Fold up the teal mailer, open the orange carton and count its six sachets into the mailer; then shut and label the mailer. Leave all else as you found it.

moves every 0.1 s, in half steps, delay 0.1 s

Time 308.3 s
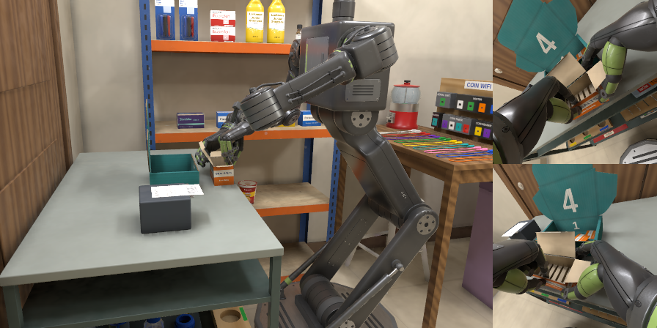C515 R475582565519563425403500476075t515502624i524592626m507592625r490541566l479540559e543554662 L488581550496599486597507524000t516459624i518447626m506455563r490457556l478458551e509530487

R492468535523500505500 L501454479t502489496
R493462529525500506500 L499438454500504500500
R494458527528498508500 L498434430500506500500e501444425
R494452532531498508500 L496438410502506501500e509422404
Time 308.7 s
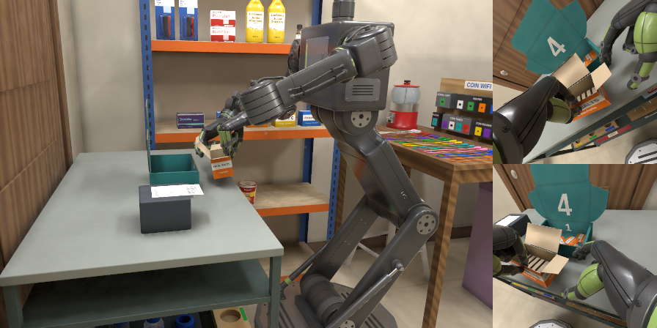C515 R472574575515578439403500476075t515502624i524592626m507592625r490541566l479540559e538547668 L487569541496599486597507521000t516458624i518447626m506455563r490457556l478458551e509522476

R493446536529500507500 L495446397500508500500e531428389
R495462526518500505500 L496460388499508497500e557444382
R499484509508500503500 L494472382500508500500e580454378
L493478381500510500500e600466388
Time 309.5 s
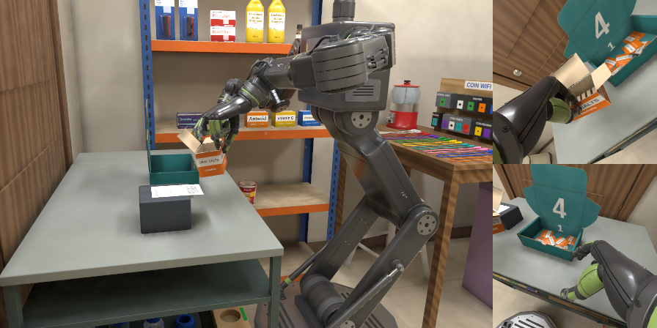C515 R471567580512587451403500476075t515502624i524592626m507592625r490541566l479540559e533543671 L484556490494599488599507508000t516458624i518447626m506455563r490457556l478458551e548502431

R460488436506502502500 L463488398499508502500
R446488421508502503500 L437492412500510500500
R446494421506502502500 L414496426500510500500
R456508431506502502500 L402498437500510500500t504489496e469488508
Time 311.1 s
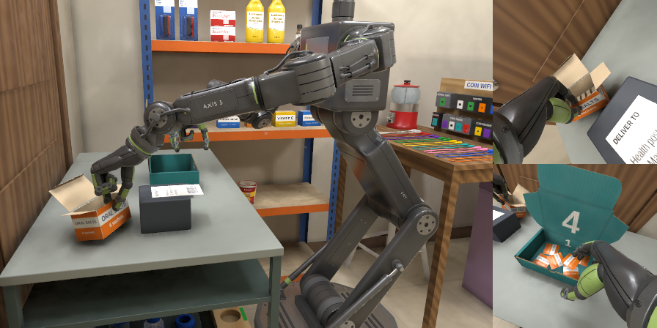C515 R456569557510590457403500477075t515502624i524592626m507592625r490541566l479540559e513555644 L429579446492599489599507489000t517459624i518447626m506455563r490457556l478458551e529511444

hold
hold
hold
hold
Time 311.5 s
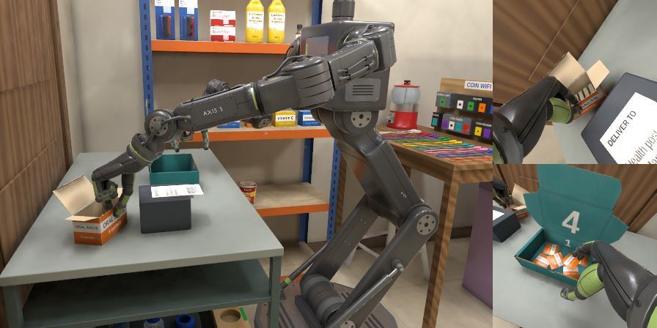C515 R455569557510590457403500477075t515502624i524592626m507592625r490541566l479540559e513555644 L429580447492599489599507488000t518459624i518447626m506455563r490457556l478458551e529512444

hold
R501498503 L502498504
hold
R501498503
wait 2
Rt500504500i500497500m500496500 Lt502490497i501511496
Rt500512500i500489500m500488500 Lt501496499i500505499
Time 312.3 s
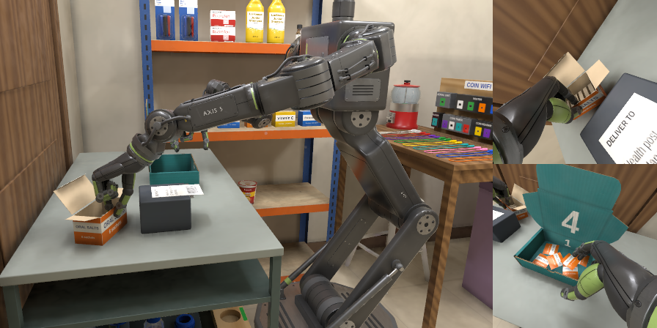C515 R455569557510590457403500477075t515502624i524592626m507592625r490541566l479540559e513555644 L429580447492599489599507488000t518459624i518447626m506455563r490457556l478458551e529512444

Rt500512500i500489500m500488500 Lt500501500i500499500
Rt500511500i500489500m500488500 Lt500503500i500497500
Rt500510500i500488500m500488500 Lt500504499i500495499
Rt500509500i500493500m500495500 Lt499509499i498484500m500501504r500502504l500501503
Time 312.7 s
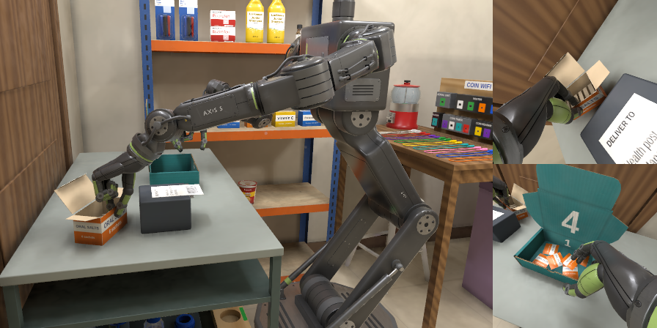C515 R455569557510590457403500477048t515515624i524579626m507578625r490541566l479540559e513555644 L429580447492599489599507488000t517462624i518447626m506455563r490457556l478458551e529512444

Rt500503500i500494500m500495500 Lt499508500i498487499m500502507r500501503
Rt500503500i500497500m500497500 Lt499506501i499494500m500502505r500502507l501502506
Rt500501500m500498500 Lt499502501i499501500m500502504r500500504l501500503
Rt500506499i499496499m500497499r500500498l500500499 Lm500501503r500500504l500499503
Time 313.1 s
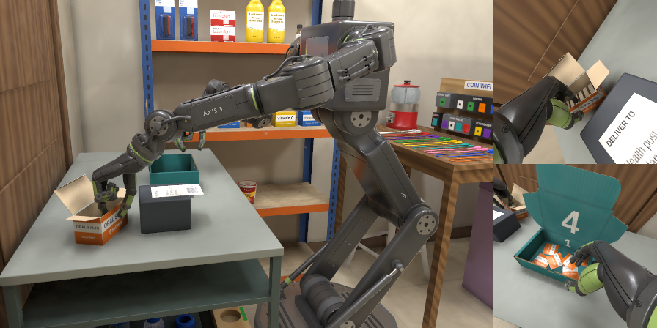C515 R455569557510590457403500477035t515521625i524571626m507571625r490541566l479540559e513555644 L429580447492599489599507488009t516470624i516434626m506457569r490459561l478460556e529512444

Rt500501500i500499500m500499500r500499500l500499500 Lm500500502r500500502l500500502
Rt500501500 Lm500500502r500500502
Rm500501500 Lm500499502
Lr500501501l501500501
Lr500501501
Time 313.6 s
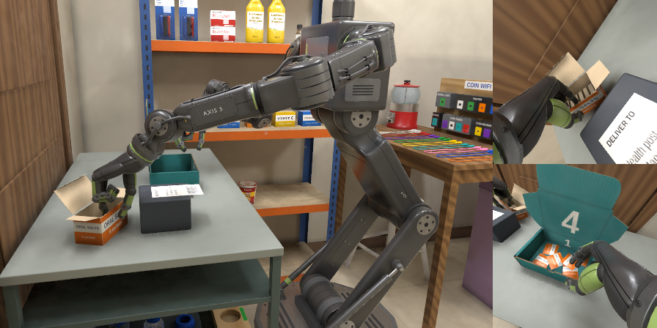C515 R455569557510590457403500477031t515524624i524569626m507570625r490540566l478539559e513555644 L429580447492599489599507488009t515470625i516436626m506457573r490459565l479460559e529512444

Rt500504500i500496500m500497500 Lm500499501l500501501
R503510502i500497500m500499500 L502478501m500499501r500500501l500501501
R503526502t500502500i500497500m500498500 L502452501r500500501
R505532503t500503499i499497499m500498499 L501432503
R505530503t499501500i500499500m500498500 L502422504
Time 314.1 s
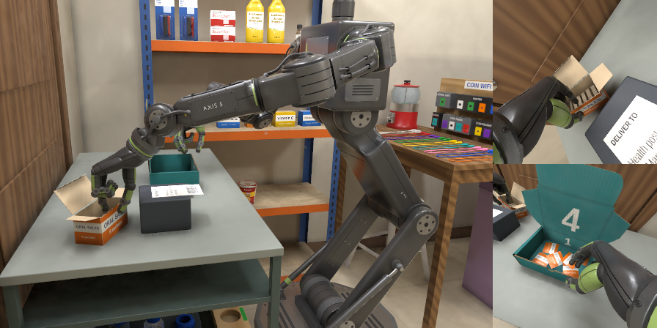C515 R455573557510590457403500477025t516527624i524566626m507568625r490540566l478539559e515556644 L428574447492599489599507488009t515470625i516436626m507456574r490460566l478461560e530508442

R503528502t500503500i500498500 L502414501e505458489
R502526501t500508498i500496499m500497499r500501498l500501498 L502410501
R502516501t500499500i500501500m500499500r500501500l500500501 L502438501
R502504501
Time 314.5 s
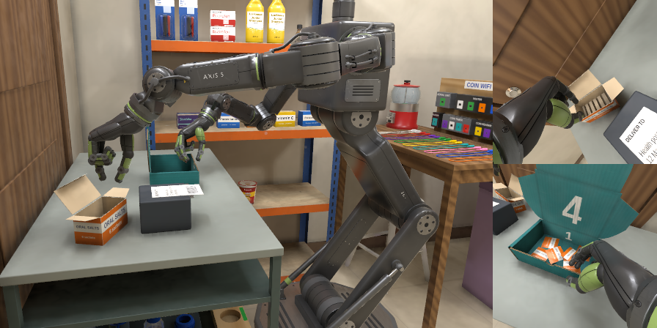C515 R456579557510590457403500477017t515532623i524562625m507565624r490540565l478539558e517557645 L429556447491599489599507488009t515470625i516436626m507456574r490460566l478461560e531500440

Rm500501501 L502496501
L502498501
hold
Lt500503501i499496501m500500503
Lt499514502i500483502m499500516
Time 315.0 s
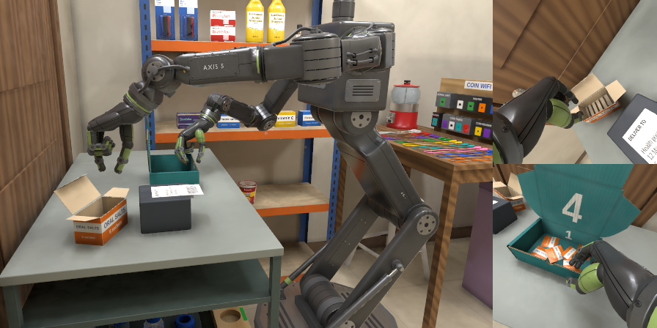C515 R456579557510590457403500477023t515528624i524566625m507566625r490541566l478539560e518557644 L429555447492599489599507488009t515470625i516436626m507456574r490460566l478461560e531500440

Lt499528501i504470501m498484538
Lt500535498i505467498m497449546
Lt501529496i507475496m500441532
Li505487497m502459512
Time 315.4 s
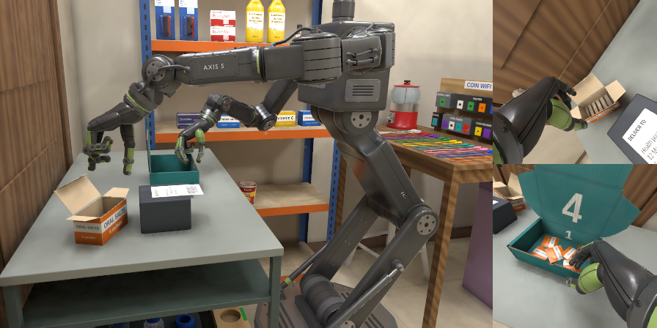C515 R456579557510590457403500477023t515528624i524566625m507566625r490541566l478539560e518557645 L429555447492599489599507488072t515501626i519402627m504426621r490460566l478461560e531500440

Lm502479500
hold
hold
hold
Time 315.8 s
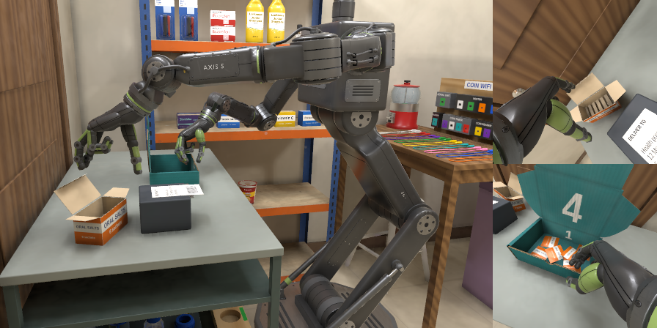C515 R456579557510590457403500477023t515528624i524566625m507566625r490541566l478539560e518557645 L429555447492599489599507488096t515512623i523394624m506395625r490460566l478461560e531500440

hold
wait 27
Le498524503
Le501542506
Le500544507
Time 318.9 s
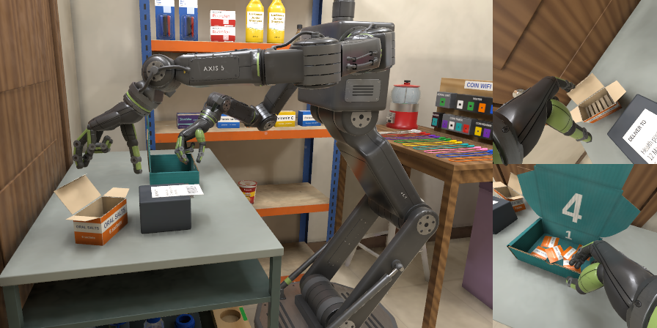C515 R456579557510590457403500477023t515528624i524566625m507566625r490541566l478539560e518557645 L429555447492599489599507488096t515512623i523394624m506393625r490460566l478461560e532505440

Le499540509
Le498538511
Le496540514
L501498503e495542518
